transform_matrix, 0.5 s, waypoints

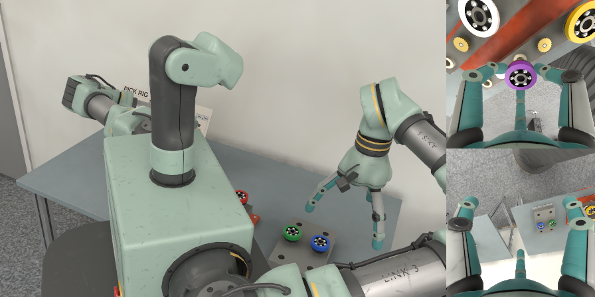R 383 14 445, 0 0 -100, 0 100 0, 142, tips 0 -82 147, 71 41 147, -71 41 147. L 171 554 156, 0 0 -100, 63 -77 0, 50, tips 0 33 146, 29 -16 146, -29 -16 145. Base. Camera -90 -515 971, 30 80 -52, 95 -31 6
right matrix: -1.000 0.003 -0.003 0.383 0.003 1.000 -0.001 0.014 0.003 -0.001 -1.000 0.445; gripper: 0.142; thumb: 0.000 -0.082 0.147; index: 0.071 0.041 0.147; middle: -0.071 0.041 0.147
left matrix: 0.774 0.634 0.000 0.171 0.634 -0.774 -0.005 0.554 -0.003 0.003 -1.000 0.156; gripper: 0.050; thumb: 0.000 0.033 0.146; index: 0.029 -0.016 0.146; middle: -0.029 -0.016 0.145
base: 0.000 0.000 0.000

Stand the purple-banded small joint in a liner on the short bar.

right matrix: -1.000 0.003 -0.004 0.383 0.003 1.000 -0.002 0.014 0.004 -0.002 -1.000 0.445
left matrix: 0.774 0.633 0.000 0.171 0.633 -0.774 -0.004 0.554 -0.003 0.003 -1.000 0.134; gripper: 0.035; thumb: 0.000 0.022 0.142; index: 0.014 -0.008 0.140; middle: -0.015 -0.009 0.140
